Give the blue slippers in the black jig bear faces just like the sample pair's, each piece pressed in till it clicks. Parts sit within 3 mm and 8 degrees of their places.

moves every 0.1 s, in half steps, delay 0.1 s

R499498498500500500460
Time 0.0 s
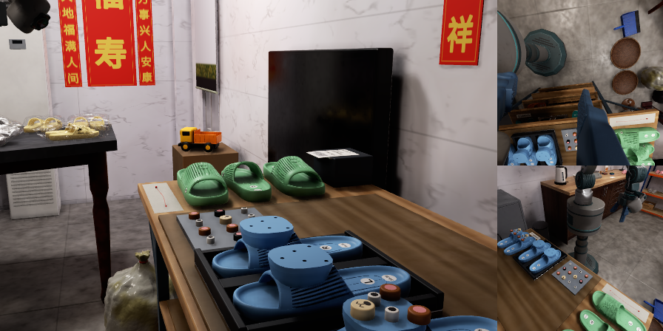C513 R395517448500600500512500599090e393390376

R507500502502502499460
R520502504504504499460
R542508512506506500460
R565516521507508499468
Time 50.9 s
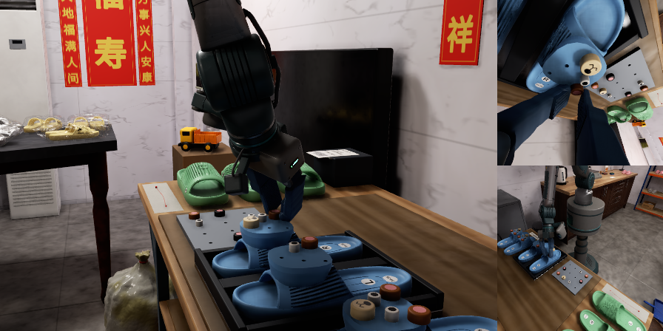C513 R510558430523580555426478563018e461420375

R497496500
R497494500
R497494500500500500510
R495494497500500500504
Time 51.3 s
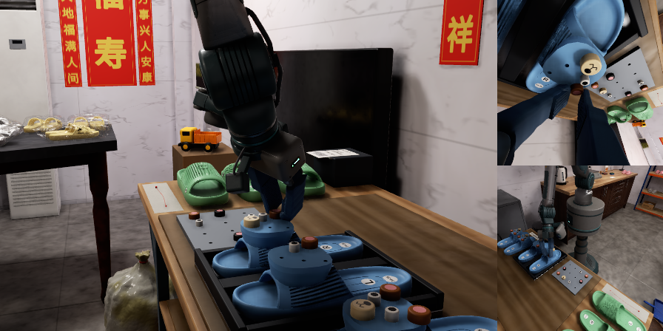C513 R510558430522581555426478563018e460419375

hold
hold
hold
hold
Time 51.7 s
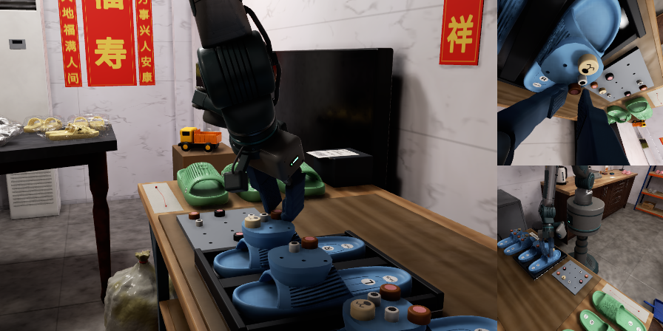C513 R510558430522581554426478563022e460419375

hold
hold
R499484498
R497472503
R491468526502494499500
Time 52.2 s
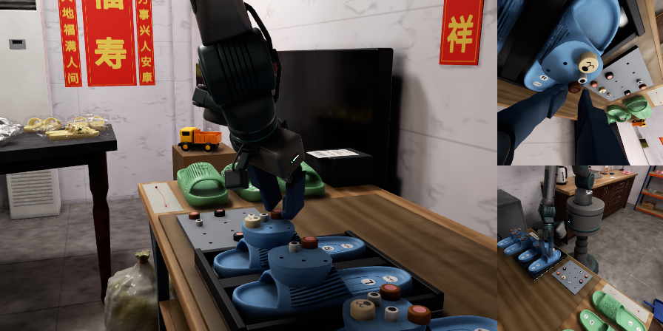C513 R510556430522581555426478563022e459418375

R484478556499488498506
R483492575499486498500
R481506579499486498500
R480518578499486498500
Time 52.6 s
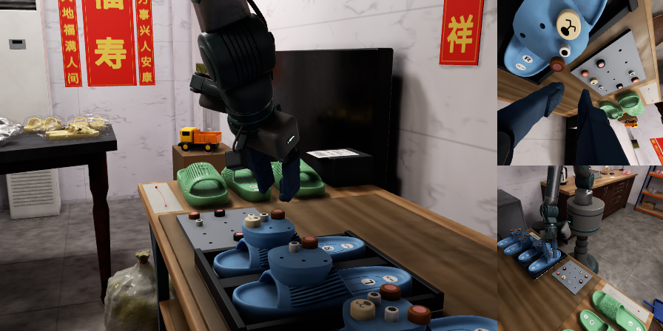C513 R507553442519581556421478558028e456417378

R481524577500486497500
R481532574500486497500
R483540567500486497500
R486544551499488498500
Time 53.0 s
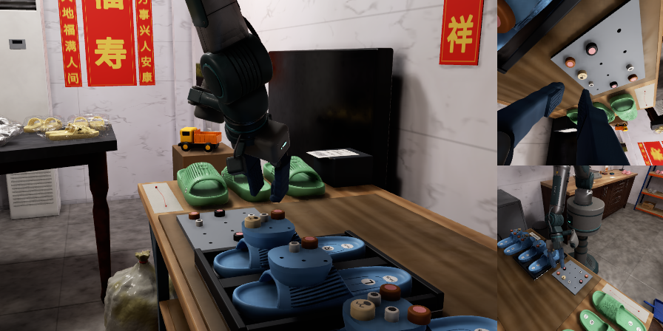C513 R504560458514581556415480550028e456424388

R490540532500490497500
R495530515502492499500
R497520505502494499500
R498508501500496500500
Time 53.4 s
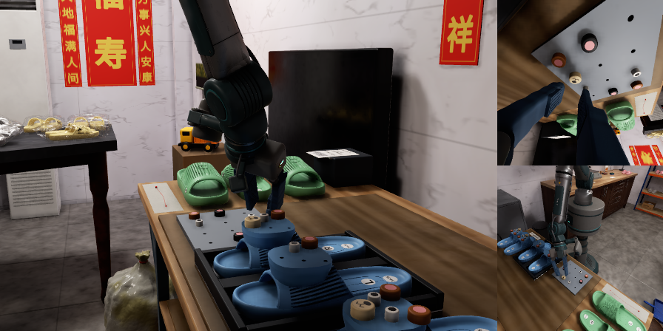C513 R503568465511581557412481544028e457433395

R496504498
hold
hold
hold
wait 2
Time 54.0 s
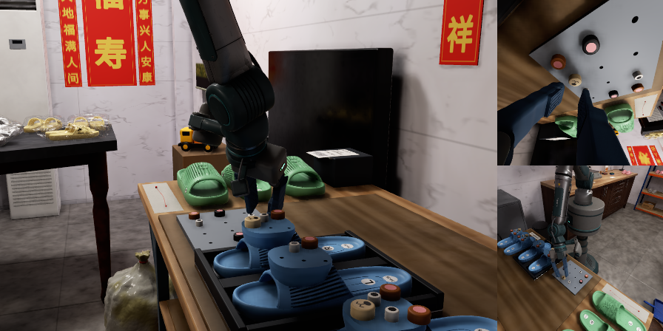C513 R503569465510582557411481543028e458435395

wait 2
R498508504502498499500
R499518508
R501522507
R501518502
R497512497
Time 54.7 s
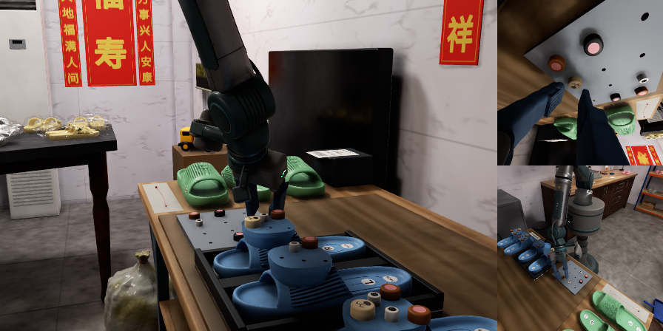C513 R503572467510581557411481542028e459438396

R497506497500500500496
R497502497
hold
R499498498500500500490
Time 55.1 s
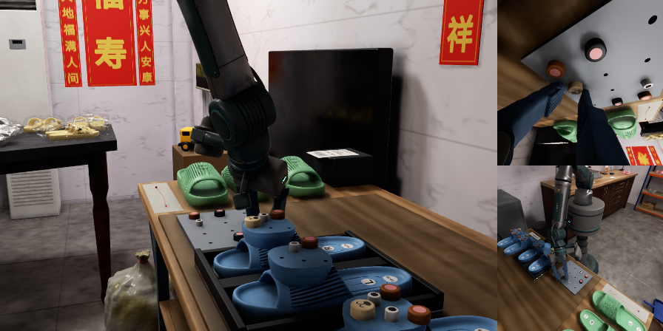C513 R503575466510581557411481542026e460439397

hold
hold
hold
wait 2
R497484497
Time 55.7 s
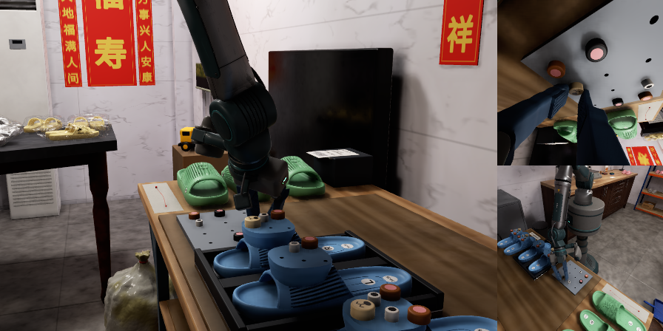C513 R503575466510581557411481542020e460440397

R498466494500502500500
R501442483500508500500
R504426468500516500500
R507424444500520500500
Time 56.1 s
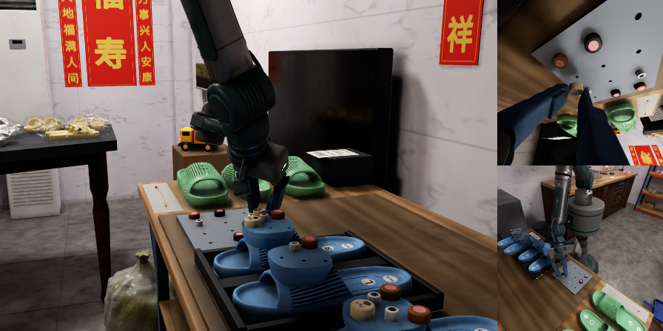C513 R504567464512581557413481545020e458434395

R510432423500520500500
R514444406500520500500
R516456399500520500500
R518466395500520500500
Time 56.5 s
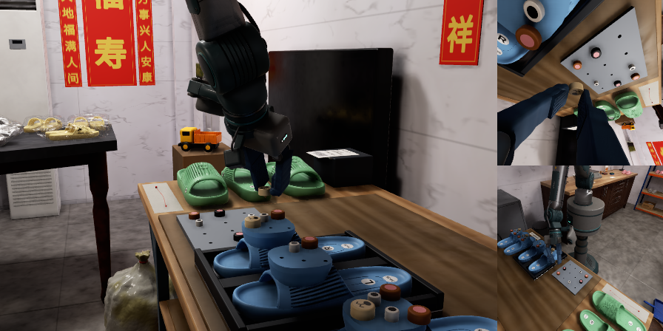C513 R507554448520581555420481557020e454420385

R517474394500520500500
R518482392500522500500
R517488391498522501500
R517492391498520501500
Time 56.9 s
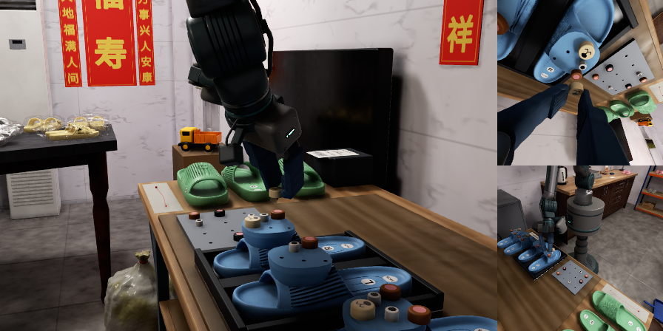C513 R511549426528581552430481569020e454412373

R518496392500520500500
R518504398500520500500
R516508408500520500500
R512510424500520500500
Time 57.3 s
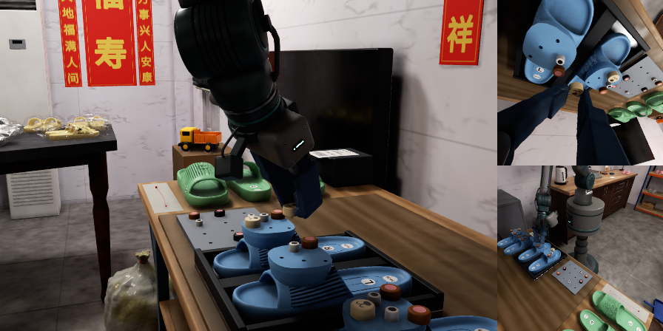C513 R515549405534581548440480578020e456409362

R510510441500518500500
R506510461499514498500
R503508476499510498500
R500506487500506500500
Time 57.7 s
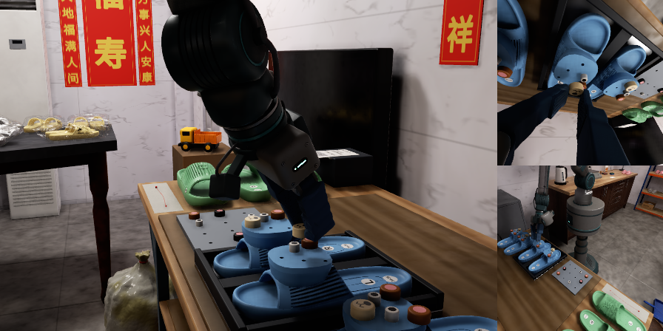C513 R517552394540581543450480584020e459410356

R498502494500504500500
R497500497
hold
R499498498
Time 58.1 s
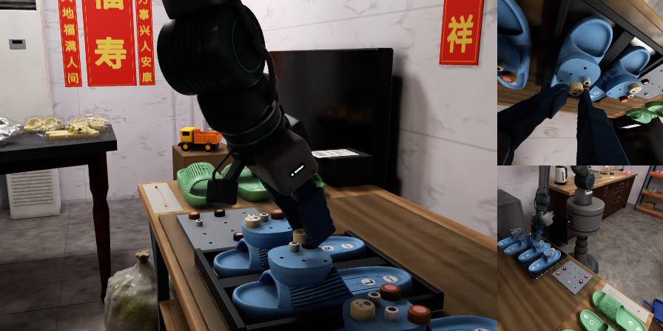C513 R517553393541581542452480585020e459410356

hold
hold
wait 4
R479502497500502500500
R461506494
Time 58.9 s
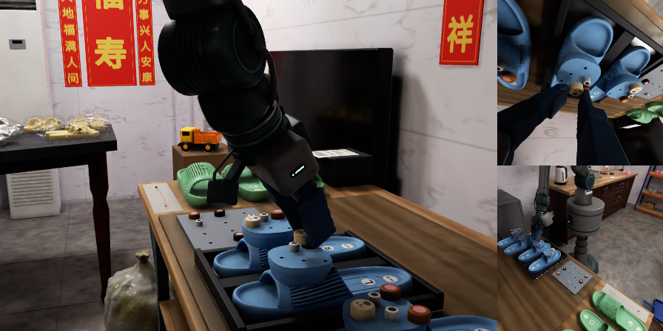C513 R517553393541581542452480585020e460410356

R462508496500502500500
R477508498
R490512498
R496512498
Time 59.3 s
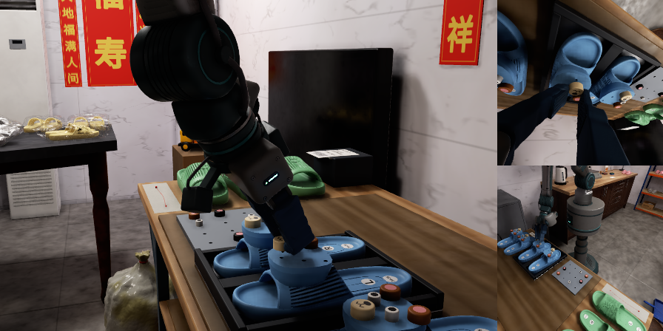C513 R511555392541581541453480586020e459410358

R499510498
R499506498
hold
R496500498
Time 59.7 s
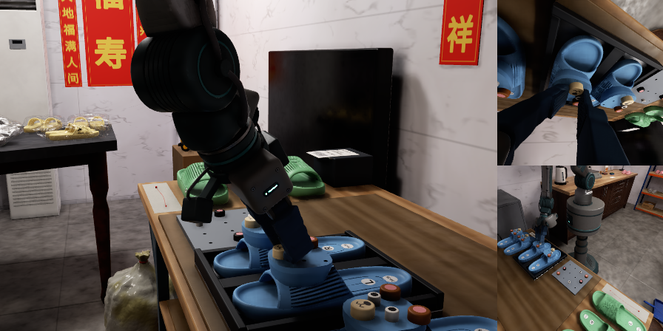C513 R511558392541581542453480586020e461412358

hold
hold
R499514498
R500526500
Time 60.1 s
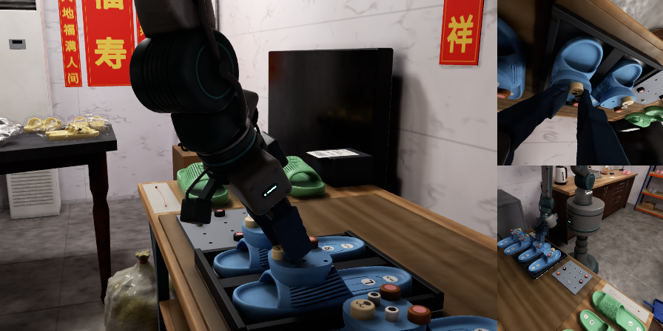C513 R511558392541581542453480586020e461413358

R500528500
hold
hold
R499510498
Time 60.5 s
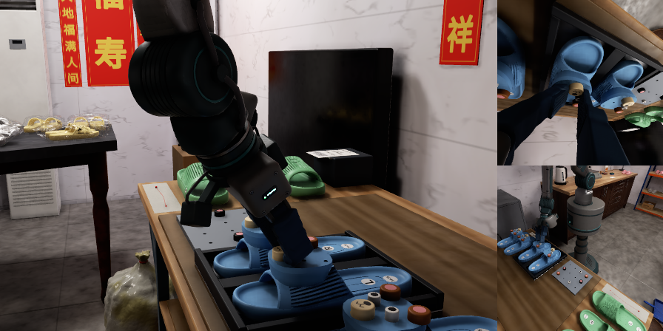C513 R511558392542581542453480586020e462414359

R499496498
R497494497500498500500
R497494497500494500500
hold
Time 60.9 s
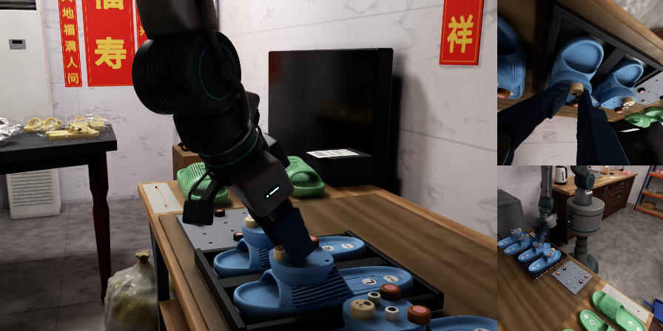C513 R511558392541581542452480585021e462413358

R496494498500498500510
R497496500502500499504
hold
R497498497500500500500
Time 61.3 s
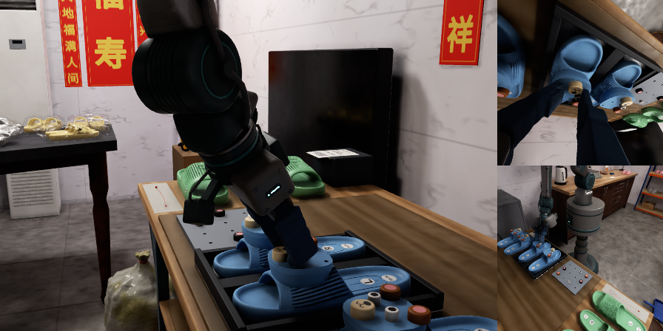C513 R511558392540581543451480585025e462413358

hold
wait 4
R499484498
R498470504
R493464532500506503500
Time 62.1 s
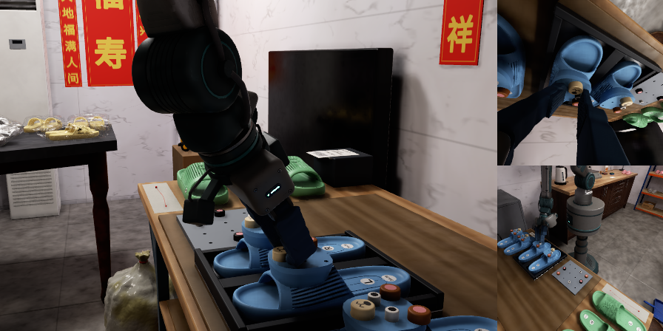C513 R511557392540581543451480585025e461412357

R491468563500510506492
R492476589500512506500
R491486597501514507500
R489492598502514509500
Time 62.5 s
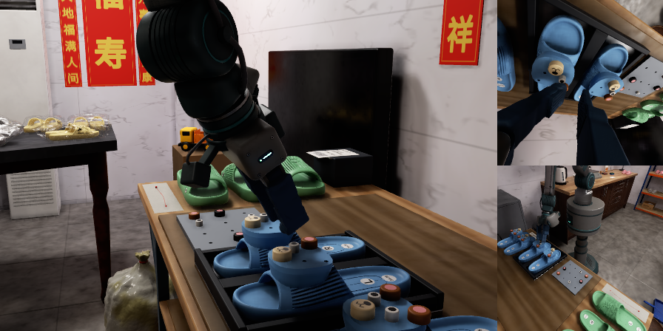C513 R510551403540583540456479587020e454408364

R488496597503516510500
R488498597505516512500
R488502600505518512500
R489506598508520512500
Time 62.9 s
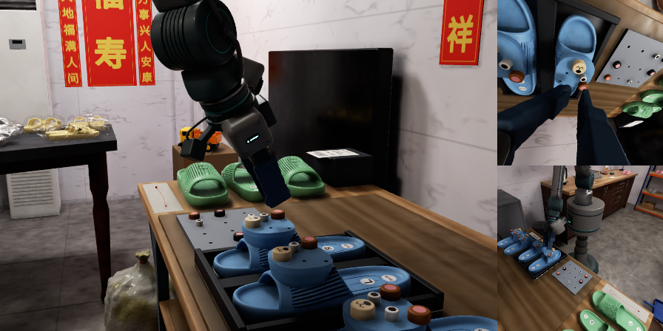C513 R508551424538585537469475592017e449410376

R488512597507520515500
R490516596507522515500
R489520591507522515500
R491516566506518510500
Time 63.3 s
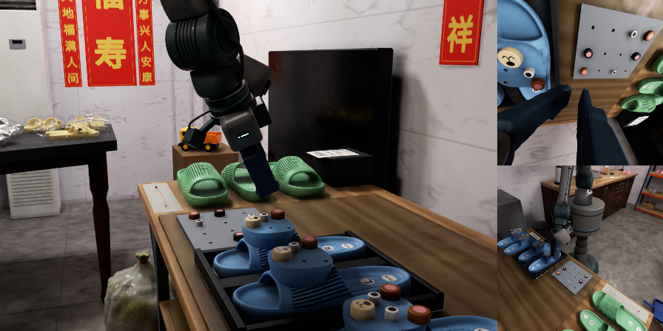C513 R507553445534587535486468594017e447416388

R491510539504510507500
R493506522504506505500
R491506523504504505500
R494508524504506505500
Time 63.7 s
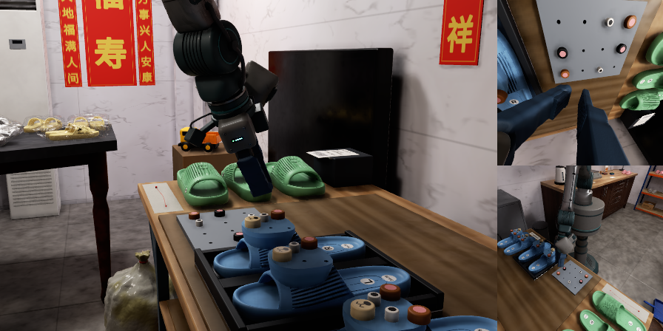C513 R505557455532589534497465594017e446421394

R495508522502506506500
R495508522502506506500
R492512531505508509500
R492528549506518516500
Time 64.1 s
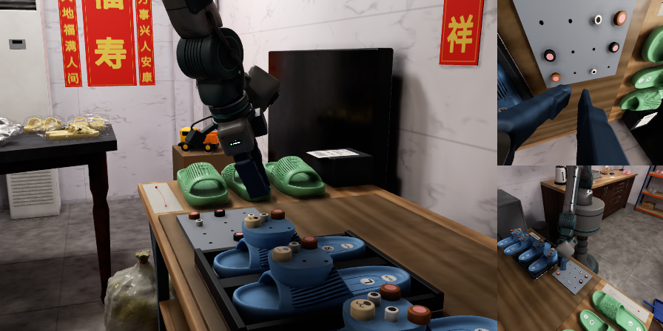C513 R505559461530589534503464593017e447424397

R491542560507526520500
R492546552505530525500
R492536531505528525500
R493524514505524522500
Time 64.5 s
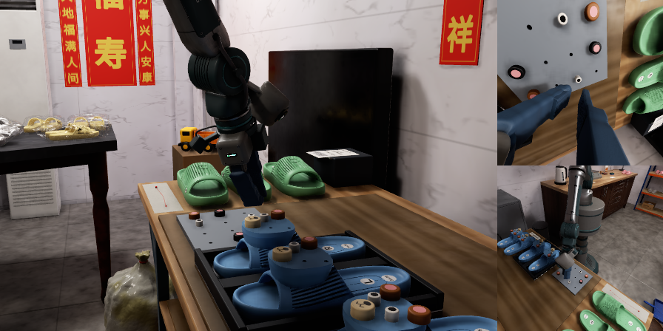C513 R503567471523592532523462590017e449434404

R495514504505518515500
R497508500502512509500
R497502500501508504500
R499500498
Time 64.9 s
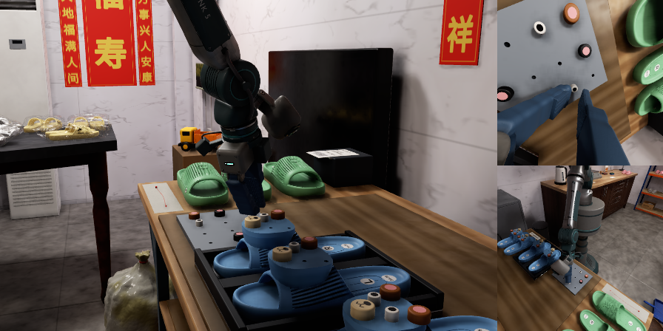C513 R503571473516593532540464584017e451439405

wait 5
R499496498
hold
hold
hold
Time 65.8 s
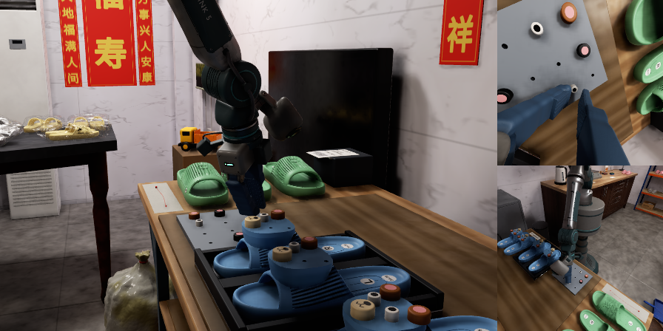C513 R503572474516593532542464584017e451439405

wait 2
R497506500501498502500
R498516501
R498518501
R498512501
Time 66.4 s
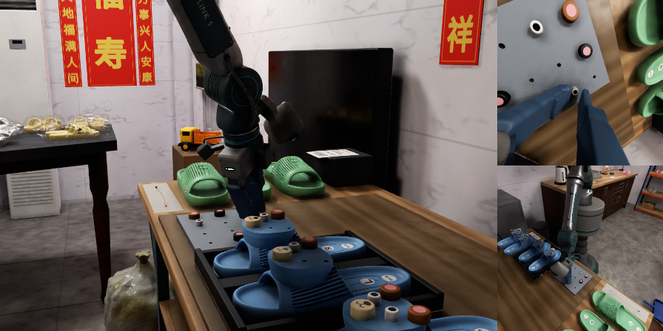C513 R503574474515593532541464584017e452441406

R497508500
R497506497502500499496
R497504497
R496504495500500500500
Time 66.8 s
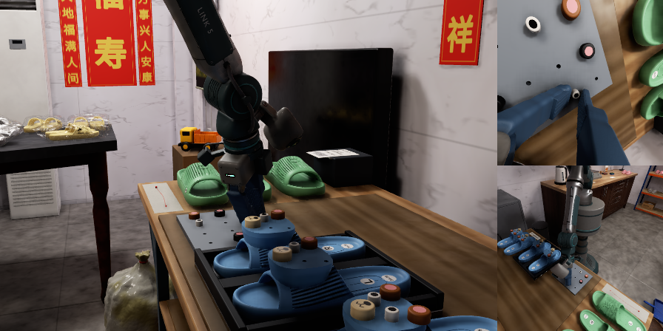C513 R503576474516593533541464584016e452443406

hold
hold
hold
hold
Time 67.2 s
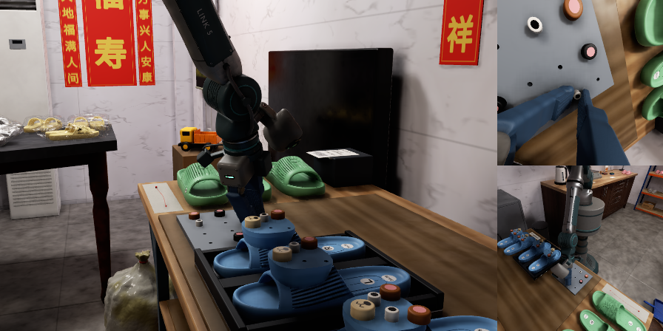C513 R503577474516593532541464584012e452443407

R499498498500500500497
hold
hold
hold
hold
